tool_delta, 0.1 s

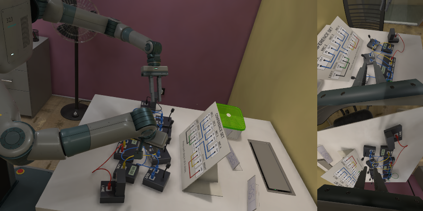R 75 664 799, 21 81 54, -93 0 36, 24. L 88 662 1172, 18 82 -54, -95 0 -32, 24. Base. Camera 949, 8 51 86, 99 -15 0

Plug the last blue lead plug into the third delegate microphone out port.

done
